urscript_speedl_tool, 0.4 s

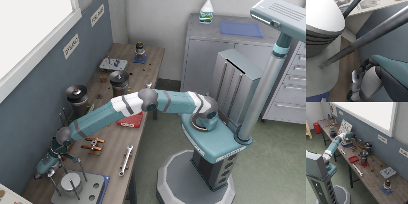R -449 960 556, -15 97 19, -78 0 -63, 22, tips 16 21 107, 17 72 108, 6 44 63. Base. Camera 986, 1 68 73, 100 -1 0

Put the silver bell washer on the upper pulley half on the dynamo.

speedl(in_tool([-0.055, -0.091, -0.136, 0.03, 0.02, 0.10]), a=5)
rq_move(235)
set_thumb([0.000, 0.006, -0.002])
set_index([0.002, -0.007, -0.005])
set_middle([0.000, 0.004, -0.003])
set_base([0.000, 0.000, 0.000])
